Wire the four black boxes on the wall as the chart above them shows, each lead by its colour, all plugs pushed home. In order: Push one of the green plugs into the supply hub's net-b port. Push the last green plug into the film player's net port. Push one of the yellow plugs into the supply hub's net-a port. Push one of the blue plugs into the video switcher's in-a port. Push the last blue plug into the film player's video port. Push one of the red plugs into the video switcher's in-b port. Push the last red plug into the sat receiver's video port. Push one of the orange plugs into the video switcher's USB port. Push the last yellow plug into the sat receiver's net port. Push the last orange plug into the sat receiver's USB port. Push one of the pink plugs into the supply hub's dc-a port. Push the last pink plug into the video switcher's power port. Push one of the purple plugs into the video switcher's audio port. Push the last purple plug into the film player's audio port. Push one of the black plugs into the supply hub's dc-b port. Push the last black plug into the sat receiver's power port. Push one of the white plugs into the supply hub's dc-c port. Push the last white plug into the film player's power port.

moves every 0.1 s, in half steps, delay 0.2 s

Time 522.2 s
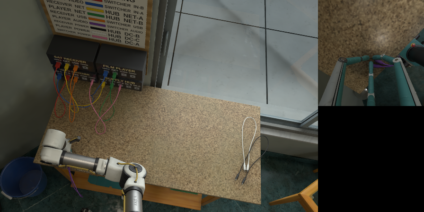C564 R413848347500600505496505400012t500487699i511506700m489506699e495781305

R498510496
hold
hold
hold
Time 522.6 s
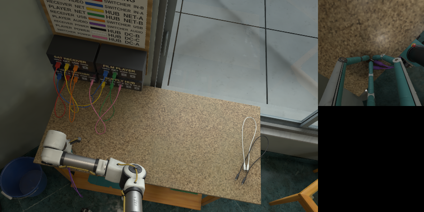C564 R413850347500600505496505400012t500487699i511506700m489506699e495782304

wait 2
Ri492496500m506497500
Ri488494500m511494500
Rm511494500
Ri489494499m507496499
Ri489496497m507497497
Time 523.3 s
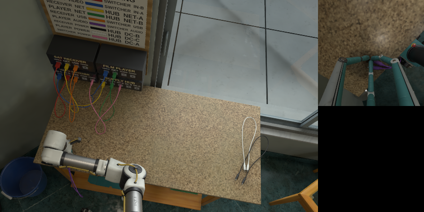C564 R413850347500600505496505400005t500487699i506503701m493503700e495782304

Ri490498495m508499495
Ri493501495m508501495
Ri499506496m507504495
R497500497i501509497m507505497
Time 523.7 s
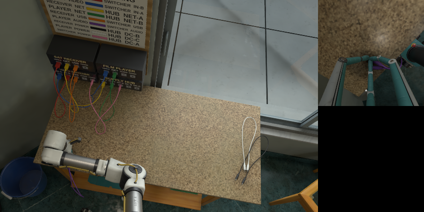C564 R413850347500600505496505400000t500487699i502499699m495501699e495782304

Ri503509499m505504499
Ri503507501m501501502
Ri501502504m498495504
Ri495494502m496490503
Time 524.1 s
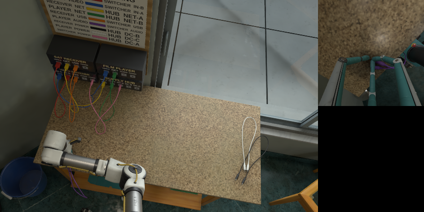C564 R413851347500600505496505400007t500487699i507508697m499508697e495782304

hold
Ri496491499m496500499
Ri500496499m496506498
Ri501499500m497508499
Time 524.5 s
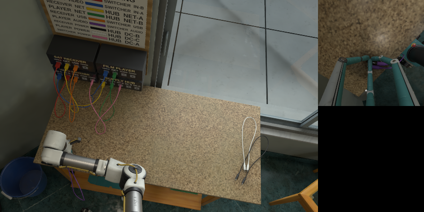C564 R413850347500600505496505400003t500487699i504504700m495499700e495782304

Ri502503500m501503500
Ri502504501m502499501
Ri503506501
Ri503505501m503497501
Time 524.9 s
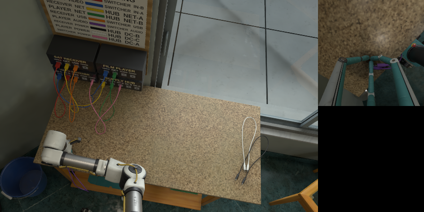C564 R413851347500600505496505400005t500487699i505502699m492505699e495782304

Rm504497500
Ri501501501m504497500
Ri499498500
Ri498495500m500501500
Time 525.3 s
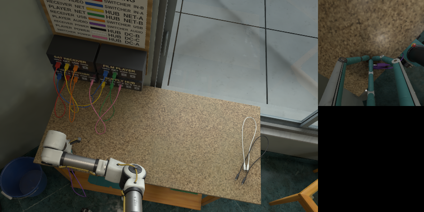C564 R413850347500600505496505400005t500487699i507506700m496502700e495782304

Ri497492500m498502500
Ri496490499
Ri496490499
Ri497496498
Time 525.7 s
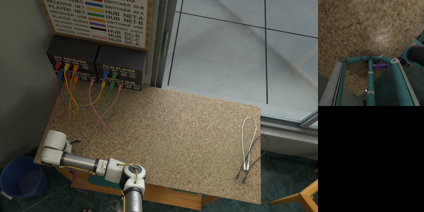C564 R413850347500600505496505400003t500487699i506502700m495502700e495782304

Ri500504500m500502500
Ri501506500
Rm499503499
Ri500504500
